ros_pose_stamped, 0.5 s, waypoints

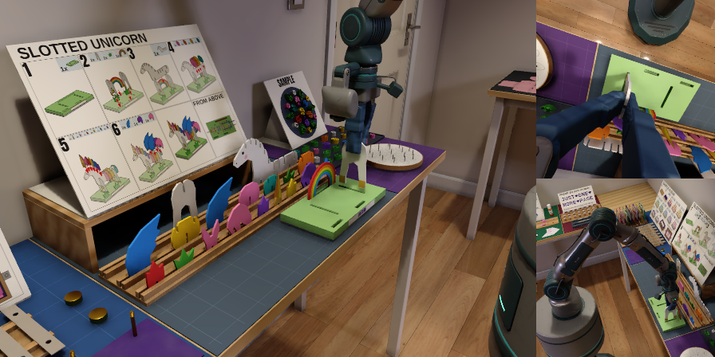R 487 -245 127, -1 2 -100, 16 99 2, 3. Base. Camera 245 666 471, 40 -82 -41, -90 -45 0
pose: {position: {x: 0.4868, y: -0.2446, z: 0.1265}, orientation: {x: -0.083, y: -0.997, z: -0.011, w: 0.004}}
gripper: {position: 0.0034}
base: {forward: 0.0000, left: 0.0000, turn_left: 0.000}

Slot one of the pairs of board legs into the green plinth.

pose: {position: {x: 0.4859, y: -0.2428, z: 0.1205}, orientation: {x: -0.086, y: -0.996, z: -0.010, w: 0.002}}
gripper: {position: 0.0003}
base: {forward: 0.0001, left: -0.0001, turn_left: 0.000}
